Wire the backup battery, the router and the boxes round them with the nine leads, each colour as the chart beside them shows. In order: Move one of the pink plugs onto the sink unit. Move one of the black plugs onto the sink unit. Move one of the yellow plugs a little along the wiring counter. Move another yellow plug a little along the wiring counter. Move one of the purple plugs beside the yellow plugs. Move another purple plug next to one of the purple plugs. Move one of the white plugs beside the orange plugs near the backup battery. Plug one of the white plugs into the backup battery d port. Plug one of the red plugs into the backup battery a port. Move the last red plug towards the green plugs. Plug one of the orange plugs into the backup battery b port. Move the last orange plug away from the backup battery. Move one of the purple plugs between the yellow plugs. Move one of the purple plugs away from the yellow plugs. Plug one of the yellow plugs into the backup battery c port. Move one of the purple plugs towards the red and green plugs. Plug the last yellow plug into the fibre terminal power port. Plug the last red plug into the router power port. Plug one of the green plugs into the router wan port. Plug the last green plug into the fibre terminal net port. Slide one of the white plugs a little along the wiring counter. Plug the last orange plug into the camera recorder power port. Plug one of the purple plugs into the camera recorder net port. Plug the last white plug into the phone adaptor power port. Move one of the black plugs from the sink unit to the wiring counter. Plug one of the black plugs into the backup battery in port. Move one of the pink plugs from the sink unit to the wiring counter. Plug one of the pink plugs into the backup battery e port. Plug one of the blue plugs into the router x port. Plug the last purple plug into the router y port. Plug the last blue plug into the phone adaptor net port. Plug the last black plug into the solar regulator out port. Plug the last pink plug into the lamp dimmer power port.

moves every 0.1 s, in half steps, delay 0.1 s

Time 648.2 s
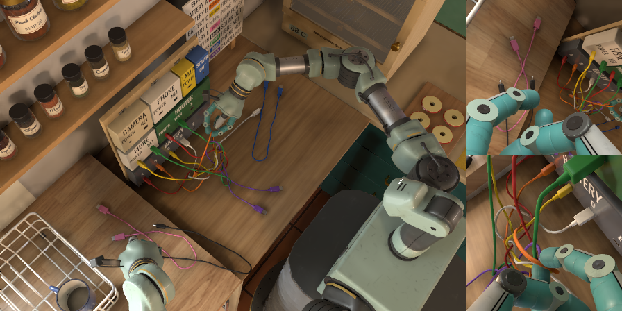C564 R489801419450575457510554584012t500528602i507500643m493501643e590749441 L449760320472576558467435569020t500472600i512493646m489493646e481732219

Rt500500498 Lt500499502
hold
Lt500500498
hold
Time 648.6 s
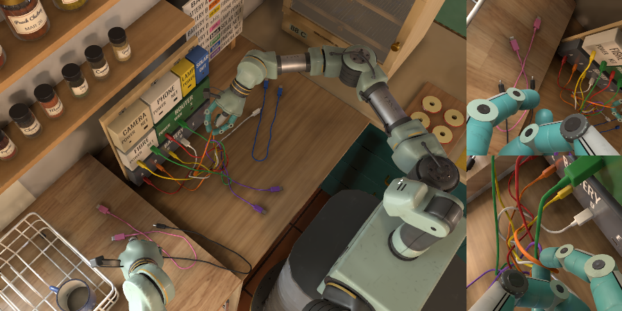C564 R489800419450575457510554583012t500528600i507500643m493501643e590749441 L449760320472576558467435569021t500472601i512493646m489493646e481732219

Lt500501498
R503494497499500498500t500500501
R503490495
R504482492499502496500t500500502 Lt500500501
R504474489498504494500
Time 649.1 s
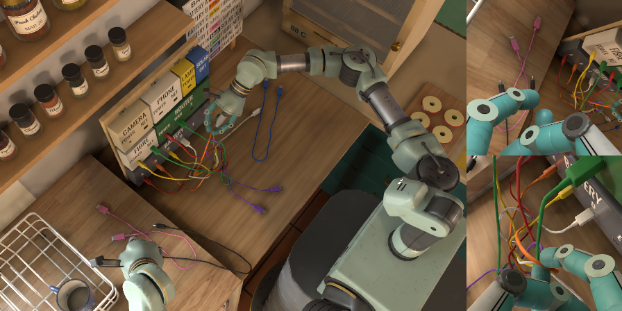C564 R490799418451575457510555583012t500528601i507500643m493501643e590748441 L449760320472576558467435569020t500472600i512493646m489493646e481732219

R503468485498504494500e488472495 Lt500499502
R503464485496504493500t500500498
R503464482496504493500
R504464483496506493500 Lt500500498
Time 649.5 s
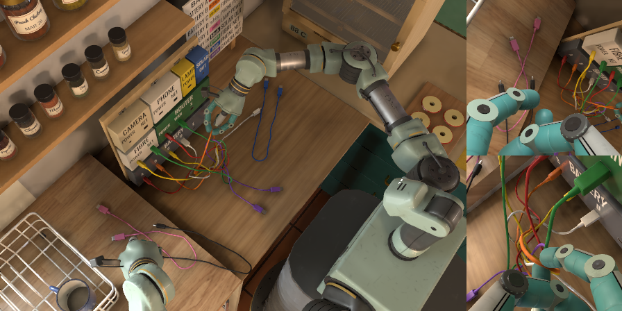C564 R490794416453577457514555582012t500528600i507500643m493501643e588744441 L449759320472576558467435569021t500472602i512493646m489493646e481732219

R503466482496506493500
R501464483496504493500 Lt500501498
R503464482496504493500t500500501
R503464482496504493500t500500502
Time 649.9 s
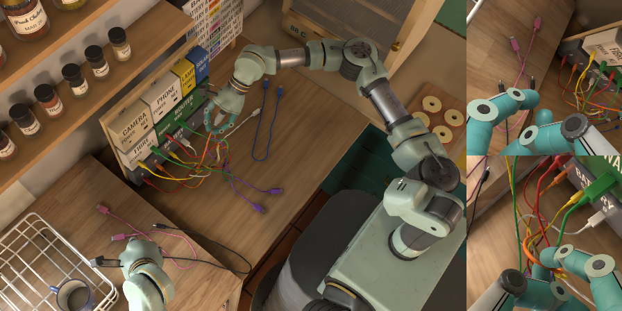C564 R489789413455578456519556580012t500528600i507500643m493501643e587740440 L449760320472576558467435569020t500472600i512493646m489493646e481732219

R504468483496504493500t500500502 Lt500500501
R503472487496504495500
R504480492497502497500t500500501 Lt500499502
Rt500500498 Lt500499502
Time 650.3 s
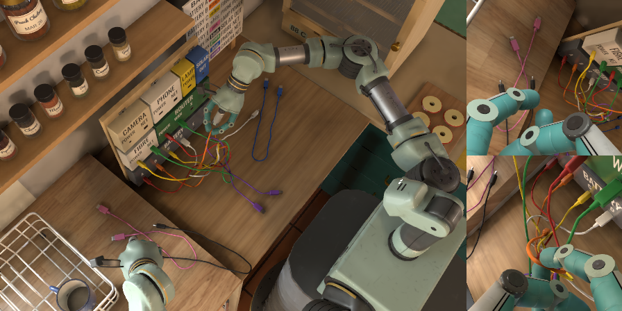C564 R490785411456578456523557579012t500528602i507500643m493501643e586737439 L449760320472576558467435569020t500472601i512493646m489493646e481732219

Rt500499498
Lt500501498
hold
Lt500501498
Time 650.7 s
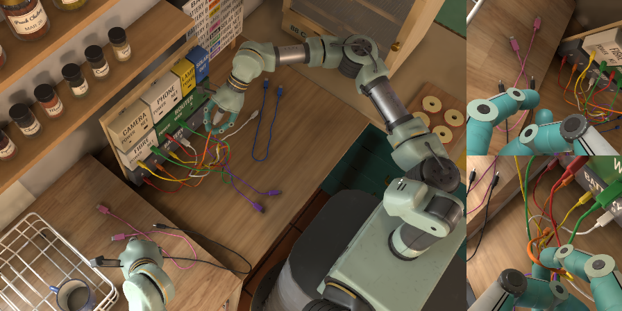C564 R490785411457579456523557579012t500527600i507500643m493501643e586737439 L449760320472576558467435569020t500472600i512493646m489493646e481732219

hold
Rt500501501
R504496499t500501502 Lt500500501
R504494499
R503490497499500498500 Lt500499502
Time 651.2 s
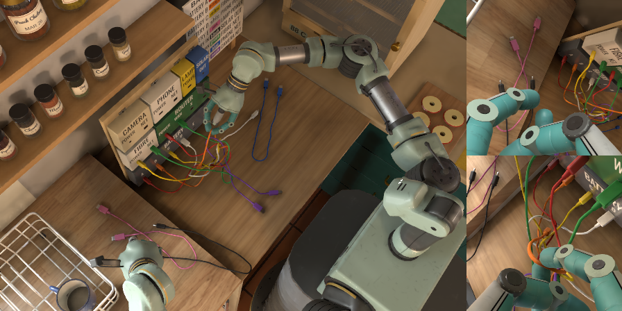C564 R490785411457578456523557579012t500528602i507500643m493501643e586737439 L449760320472576558467435569020t500472600i512493646m489493646e481732219

R503484497t500500498 Lt500499502
R502478496
R500470494499500498500 Lt500500498
R501466492497502497500 Lt500501497
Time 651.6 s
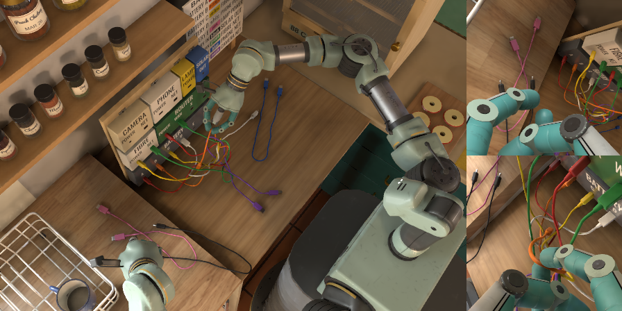C564 R489782410457579455524557578012t500528600i507500643m493501643e586735439 L449760320472576558467435569021t500471602i512493646m489493646e481732219

R501462492 Lt500501498
R501462492499500496500t500500501
R501462492499500496500
R499462493499500496500t500500502 Lt500500501
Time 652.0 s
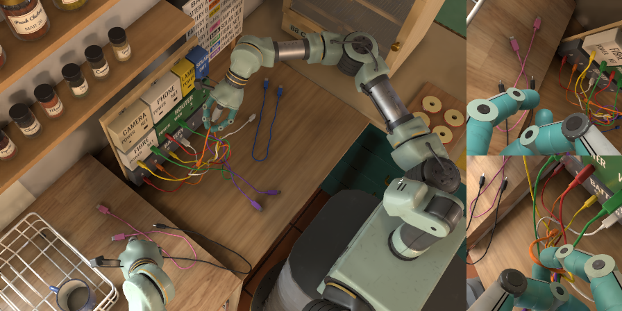C564 R489777409459579455525557578012t500528601i507500643m493501643e584732437 L449760320472576558467435569020t500472600i512493646m489493646e481732219

R501464492497500497500t500500502
R501464492497500497500 Lt500499502
R501466492497500497500t500500498
R500468494
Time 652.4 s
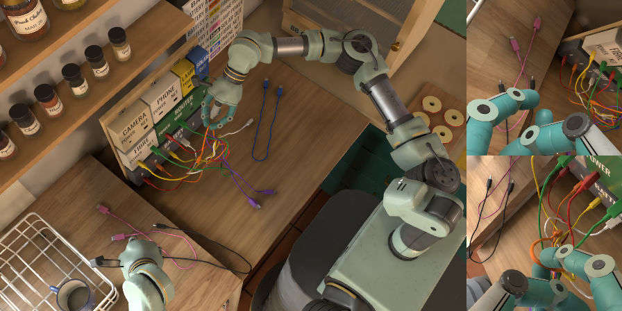C564 R488771407460579454526558577012t500528602i507500643m493501643e583729436 L449760320472576558467435569021t500472602i512493646m489493646e481732219

R500476494 Lt500501498
R502482496499500498500
R503488497
Rt500500501
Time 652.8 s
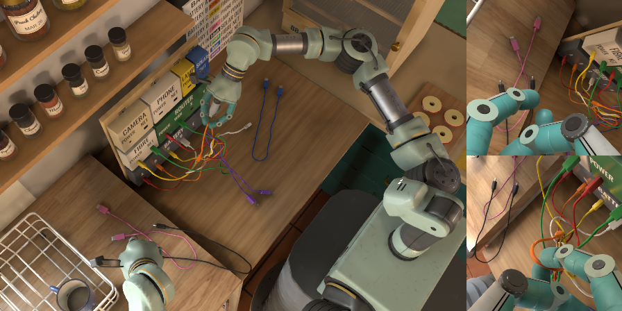C564 R488768407461580453527558577012t500528600i507500643m493501643e582727435 L449760320472576558467435569020t500472600i512493646m489493646e481732219

Rt500500502
Rt500500502
Lt500499501
Rt500500501 Lt500499502
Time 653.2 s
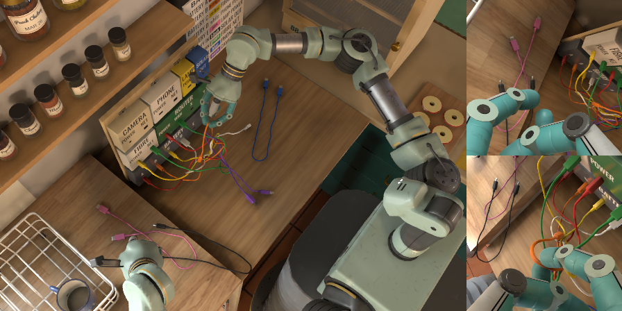C564 R488768407461580453527558577012t500528602i507500643m493501643e582727435 L449760320472576558467435569020t500472600i512493646m489493646e481732219

Rt500500498 Lt500499502
Rt500499498
Lt500501498
hold
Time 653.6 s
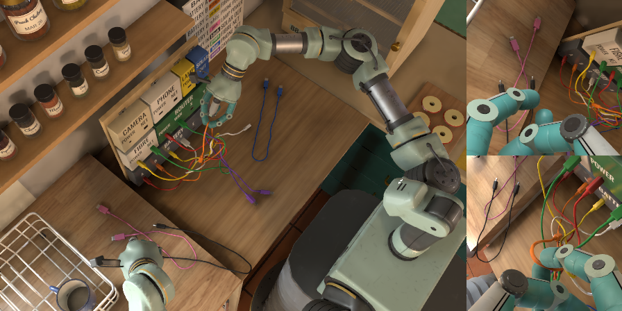C564 R488768407461580453527558577012t500528600i507500643m493501643e582727435 L449760320472576558467435569021t500472602i512493646m489493646e481732219

hold
hold
Rt500501501
Rt500501502 Lt500500501
L504496502500498500500t500499501
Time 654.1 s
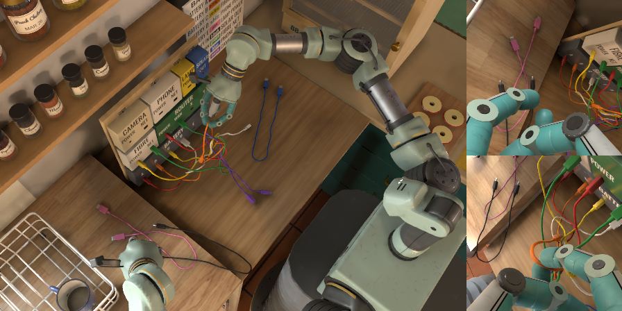C564 R488768407461580453527558577012t500528601i507500643m493501643e582727435 L449760320472576558467435569020t500473600i512493646m489493646e481732219

L509496508497494500500t500499502
Rt500500498 L514496517492488496500t500499502
Rt500499498 L523496530486478493500
L529498541484470490500t500501498
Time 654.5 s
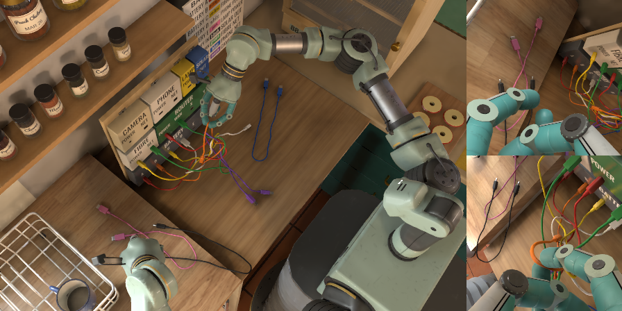C564 R488768406461580453527558577012t500528600i507500643m493501643e582727435 L450760322470579554462438569021t500472602i512493646m489493646e479729223

L534498550480462488500
L536498556477458485500
Rt500500501 L536498559477456482500
Rt500501501 L536498559479456481500
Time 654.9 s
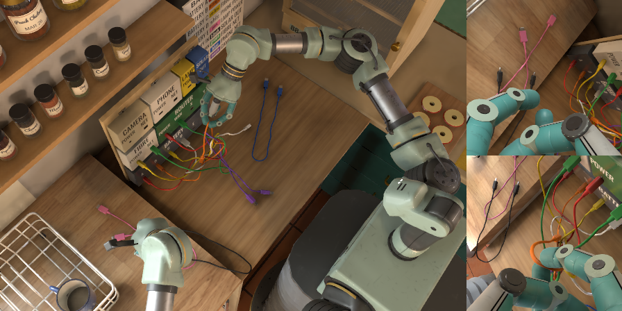C564 R488768407461580453527558577012t500527600i507500643m493501643e582727435 L455760330467586538443450565020t500473600i512493646m489493646e474718238

Rt500501502 L535498557482456481500t500500501
L533500555483458480500t500499501
L532500557482458479500t500499502
Rt500500498 L532502557484458477500t500499502
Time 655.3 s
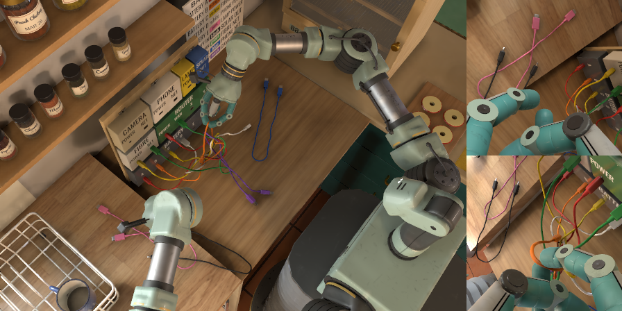C564 R488768407461580453527558577012t500528602i507500643m493501643e582727435 L460761339470593521424463553021t500472601i512493646m489493646e472709256

L529502559485456476500e503470612
Rt500499498 L528502558488456476500t500500498
L525504558489456475500t500501497
L525504558491458474500t500501498
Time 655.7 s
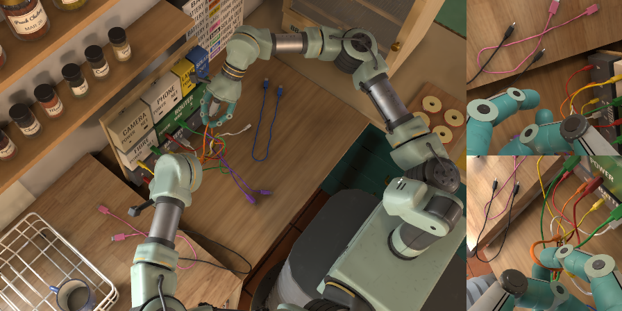C564 R488768407461580453527558577012t500528600i507500643m493501643e582727435 L464762348480598507409478535021t500472600i512493646m489493646e472705273

Rt500500501 L522506557494458474500
L520508559494458474500
Rt500501502 L518508558497456474500t500500501
L515510558498456473500
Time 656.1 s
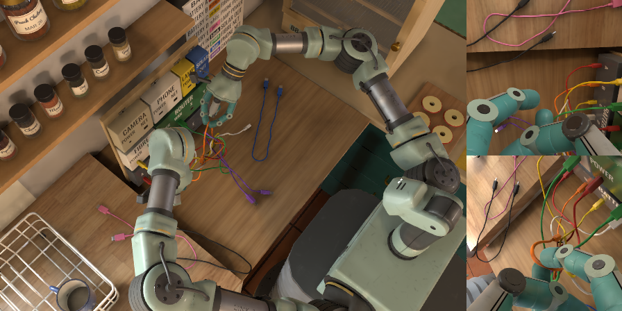C564 R488768407461580453527558577012t500528601i507500643m493501643e582727435 L467763357494600500401494513020t500472600i512493646m489493646e473706286

L515512558499456474500t500499502
Rt500500498 L514514557502456475500t500499502
Rt500499498 L514516557502456475500
L512518555505456475500t500500498
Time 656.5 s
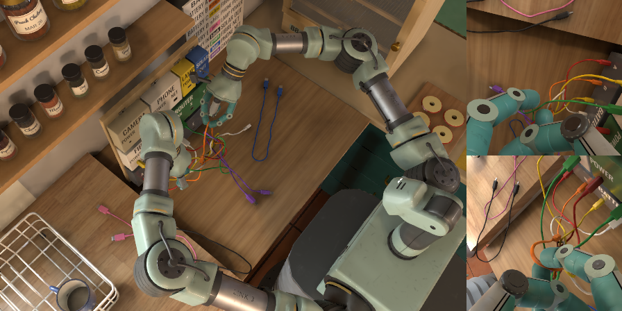C564 R488768407461579453527558577012t500528600i507500643m493501643e582727435 L469766367508600501401508488021t500471602i512493646m489493646e473711296

L511520553507456474500t500501497
L512522552508456475500t500501498
Rt500500501 L511526551511456475500
L514530548511456475500
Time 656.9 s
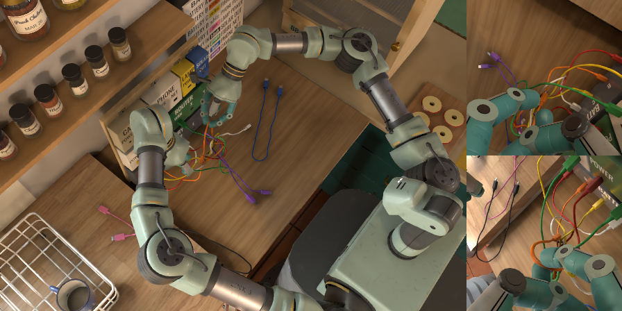C564 R488768407461579453527558577012t500528600i507500643m493501643e582727435 L471769376521597508409523465020t500472600i512493646m489493646e472717302

Rt500501502 L516536547512456477500t500500501
L519544547513456478500
L521554550515458480500t500499502
Rt500500498 L526560549516462482500
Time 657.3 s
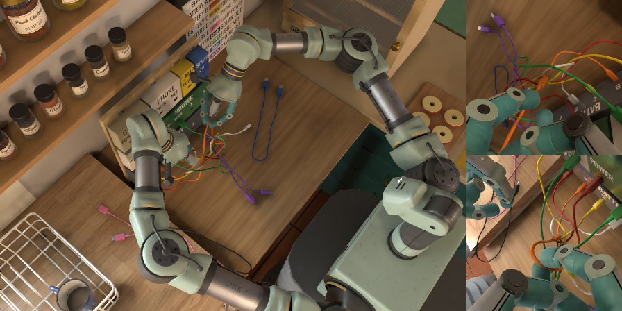C564 R488768407461579453527558577012t500528602i507500643m493501643e582727435 L474776384530593521424536447020t500472601i512493646m489493646e470727303

L524562545513468484500
L524554538511474488500t500501498
L519542526508480491500
L514526517506488495500
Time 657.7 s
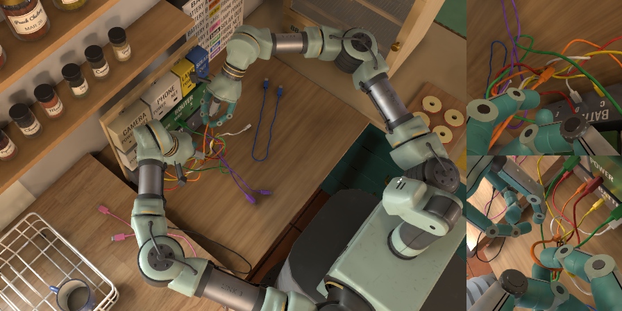C564 R488768407461579453527558577012t500528600i507500643m493501643e582727435 L477785392533589531436545438020t500472600i512493646m489493646e468736303

Rt500500501 L508514506
hold
Rt500500502
Rt500500502 Lt500499501
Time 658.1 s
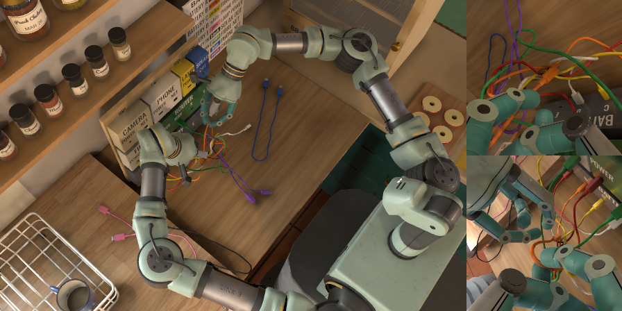C564 R488768407461579453527558577012t500528601i507500643m493501643e582727435 L478787393533588533438547437020t500473600i512493646m489493646e468738303

Lt500499502
Rt500500498 Lt500499502
hold
Lt500501498
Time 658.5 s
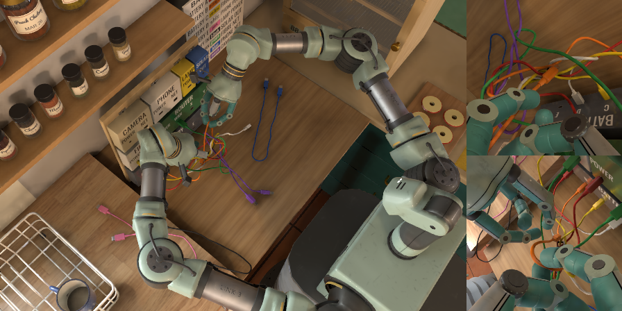C564 R488768407461579453527558577012t500528600i507500643m493501643e582727435 L478787393533588533438547437021t500472602i512493646m489493646e468738303

L500498494
hold
Rt500500501
hold
Rt500500502 Lt500500501
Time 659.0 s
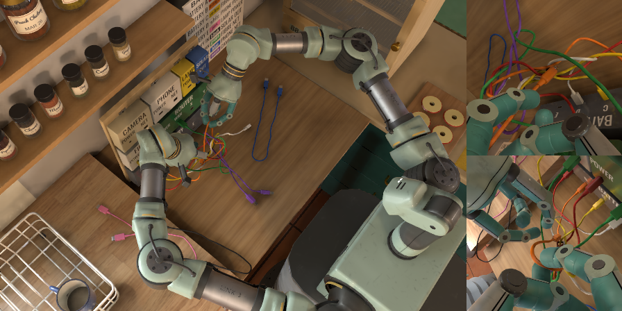C564 R488768407461579453527558577012t500528601i507500643m493501643e582727435 L478788392533588533438547437020t500473600i512493646m489493646e468739302

Rt500500502 Lt500499501
Lt500499502i503498500m496498500
Rt500500498 Lt500499502
hold
Lt500501498
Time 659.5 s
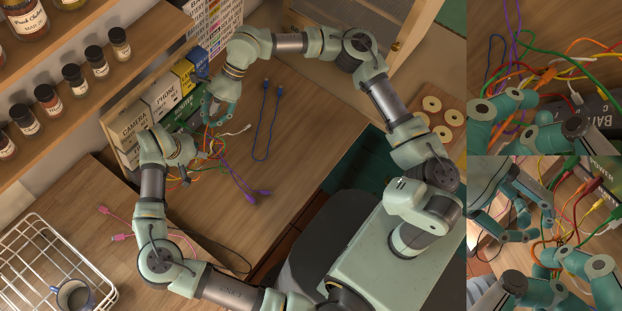C564 R488768407461579453527558577012t500528601i507500643m493501643e582727435 L478788392533588533438547437024t500472602i514492646m486492646e468739302

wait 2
Rt500500501
Rt500500502
Rt500500502 Lt500500501
Lt500499501
Rt500500501 Lt500499502
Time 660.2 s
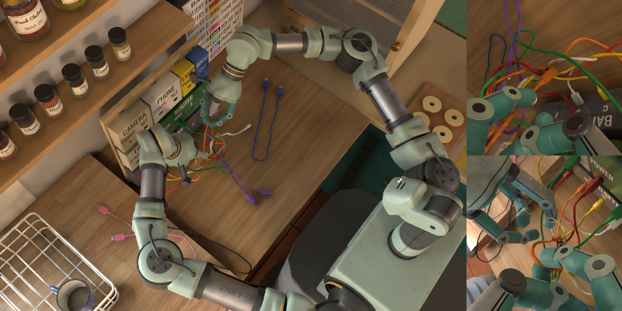C564 R488768407461579453527558577012t500528602i507500643m493501643e582727435 L478788392533588533438547437025t500473600i515491647m485491646e468739302

Rt500500498 Lt500499502
Rt500499498
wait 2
L507508499
L511520501500498500500
Rt500501501 L515534503
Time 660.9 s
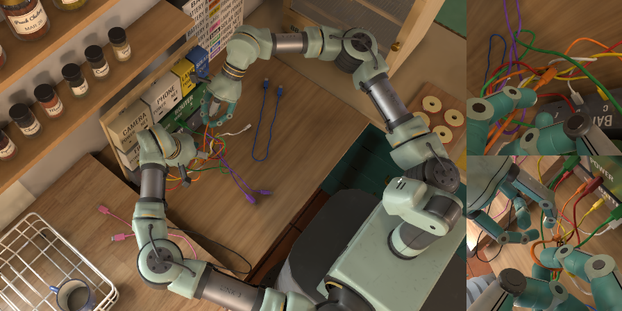C564 R488768407461579453527558577012t500527600i507500643m493501643e582727435 L478788393533588533438547437026t500471602i515491647m485491646e468739302

Rt500501502 L517540504
Rt500501502 L516536507
L515528508
Rt500500498 L513520510
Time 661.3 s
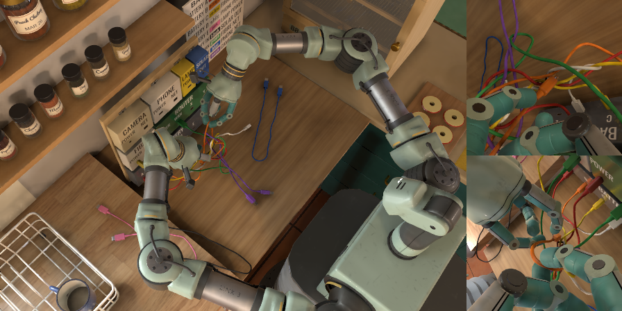C564 R488768407461579453527558577012t500528602i507500643m493501643e582727435 L480794394533588533439547436026t500471602i515491647m485491646e468743304

L512514508
Rt500499498
hold
hold
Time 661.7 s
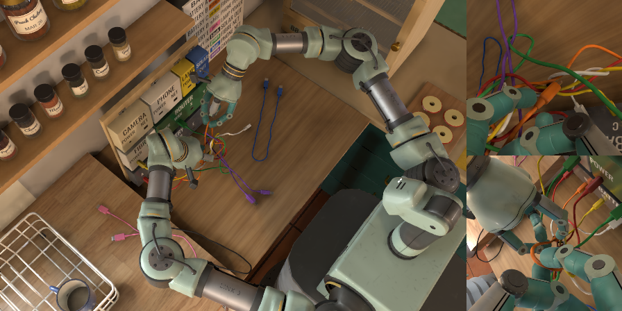C564 R488768407461579453527558577012t500528600i507500643m493501643e582727435 L482797395533588534439547436026t500471602i515491647m485491646e468744305

Rt500500501 L503498497
hold
Rt500501502
hold
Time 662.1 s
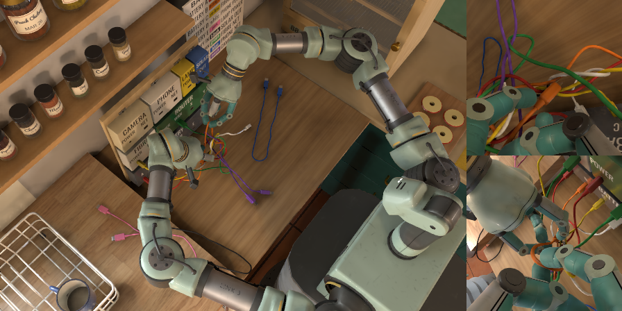C564 R488768407461579453527558577012t500528601i507500643m493501643e582727435 L482797395533588534439547436026t500471602i515491647m485491646e468744305

L502500496
Rt500500498 L500504494
Rt500499498 L502506493
hold
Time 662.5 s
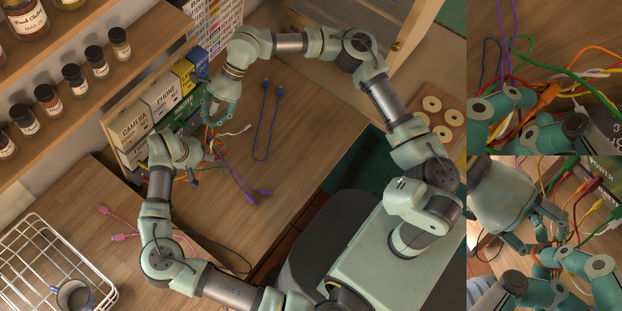C564 R488768407461579453527558577013t500528601i507500643m493501643e582727435 L482798395533588534439547436026t500471602i515491647m485491646e468745304

hold
hold
Rt500500501
hold
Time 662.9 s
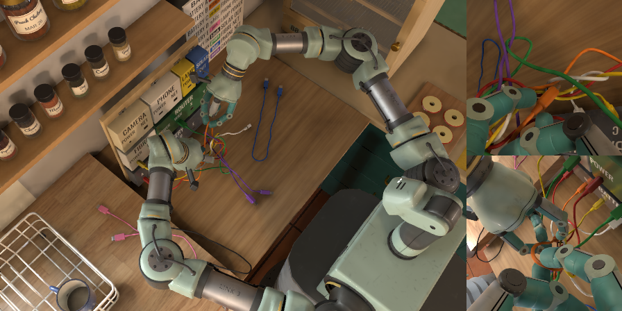C564 R488768407461579453527558577012t500528600i507500643m493501643e582727435 L482798395533588534439547436026t500471602i515491647m485491646e468745304

Rt500501502
Li492505499m507504500
Li488507495m511506496
Rt500500498 Li488507495m512507495
